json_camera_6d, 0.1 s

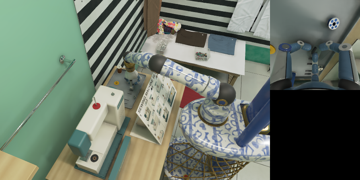R -14 -32 1450, 10 69 72, 80 38 -47, 24, tips 0 -20 133, 17 10 132, -17 10 132. Base. Camera 1102, -1 -64 -77
{"arm": {"position": [-0.014, -0.032, 1.450], "rotation": [0.597, -0.617, 0.512, 0.796, 0.377, -0.474], "gripper": 0.024, "thumb": [0.000, -0.020, 0.133], "index": [0.017, 0.010, 0.132], "middle": [-0.017, 0.010, 0.132]}, "base": [0.000, 0.000, 0.000]}

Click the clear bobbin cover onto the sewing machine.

{"arm": {"position": [-0.014, -0.033, 1.449], "rotation": [0.597, -0.617, 0.512, 0.796, 0.377, -0.474], "gripper": 0.024, "thumb": [0.000, -0.020, 0.133], "index": [0.017, 0.010, 0.133], "middle": [-0.017, 0.010, 0.133]}, "base": [0.000, 0.000, 0.000]}
